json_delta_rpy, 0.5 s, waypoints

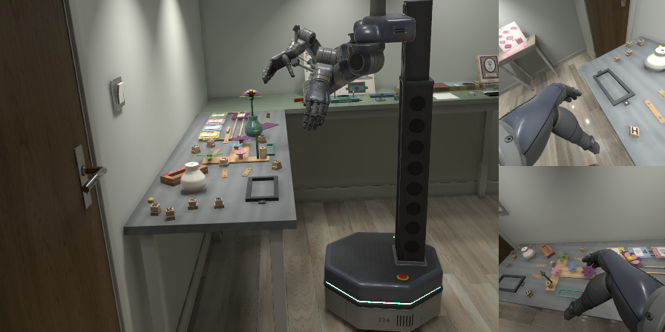R 428 -9 285, -5 71 -71, 100 0 -6, 96, tips 15 -12 123, 21 106 124, 4 106 125, -13 107 122, -28 104 102. L 283 384 189, 29 -2 -96, 9 -99 4, 96, tips 15 12 123, 21 -106 124, 4 -106 125, -13 -107 122, -28 -104 102. Base. Camera 141 2036 589, 20 -93 -32, -98 -19 -6

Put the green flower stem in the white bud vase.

{"right": {"position": {"x": -0.4, "y": -0.1, "z": -0.4}, "rotation": {"roll": -0.1, "pitch": 0.0, "yaw": 0.0}}, "left": {"position": {"x": 0.3, "y": 0.2, "z": -0.4}, "rotation": {"roll": -0.1, "pitch": 0.0, "yaw": 0.0}}, "base": {"forward": -2.4, "left": 122.3, "turn_left": 0.0}}
